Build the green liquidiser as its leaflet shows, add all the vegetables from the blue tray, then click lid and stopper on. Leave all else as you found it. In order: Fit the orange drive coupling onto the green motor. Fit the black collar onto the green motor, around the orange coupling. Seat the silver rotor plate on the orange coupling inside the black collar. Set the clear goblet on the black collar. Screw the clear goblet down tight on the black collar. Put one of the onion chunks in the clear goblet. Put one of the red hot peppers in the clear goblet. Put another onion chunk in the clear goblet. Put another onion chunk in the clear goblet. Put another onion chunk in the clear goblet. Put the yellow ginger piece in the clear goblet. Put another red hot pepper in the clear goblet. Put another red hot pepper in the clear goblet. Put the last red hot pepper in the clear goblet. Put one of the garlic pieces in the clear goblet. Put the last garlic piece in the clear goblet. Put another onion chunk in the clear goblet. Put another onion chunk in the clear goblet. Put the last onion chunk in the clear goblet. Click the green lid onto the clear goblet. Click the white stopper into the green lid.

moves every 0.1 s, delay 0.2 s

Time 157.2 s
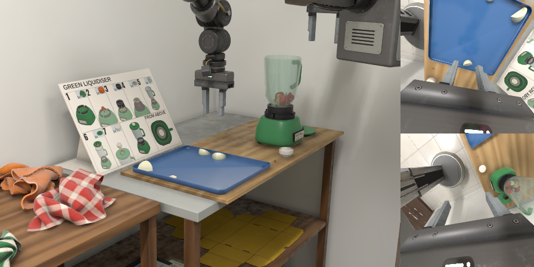C515 R589533639500600500436500577082e632437677 L506589629500600500415500552041e482487583

L468532463500501500500
L468532464500501500500e498522463
L468532465
L469530466501501500500
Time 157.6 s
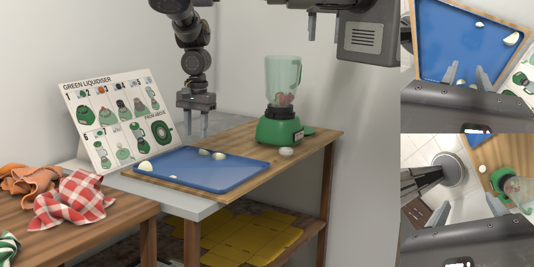C515 R589533639500600500436500577082e632437677 L493602614500600500415500553041e478496567

L476524472
L483516480
L492508491500500501500
hold
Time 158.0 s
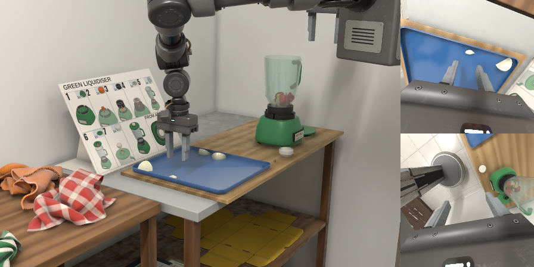C515 R589533639500600500436500577082e632437677 L481614601501600500416501554041e478503555

L500500501
hold
hold
Re503503499 L500510501e500509502
